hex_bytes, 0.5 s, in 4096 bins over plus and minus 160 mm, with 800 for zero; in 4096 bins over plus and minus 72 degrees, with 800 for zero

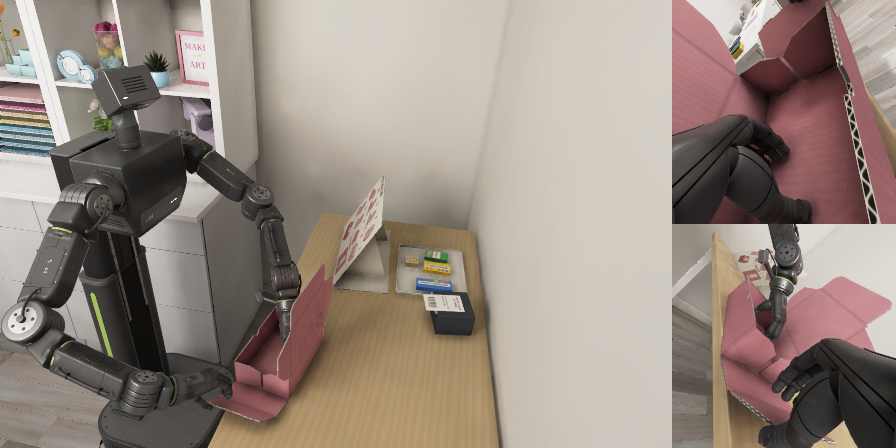R -250 907 752, 40 90 15, 65 -40 65, 31, tips 9 7 104, 18 51 106, 3 51 105, -11 51 102, -23 55 92. L -105 965 961, 5 100 1, -19 1 98, 50, tips 12 -8 104, 18 -70 105, 3 -71 105, -11 -71 102, -23 -72 92. Base. Camera 979, 1 50 87, 100 -3 0

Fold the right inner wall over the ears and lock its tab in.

8A398C7198CC77E6EBC8080783F7FE8007BA8028007E17F57FF7948027FE76B8018008008008008008005D78008008008027EE80A800800800800800800800800800800800800
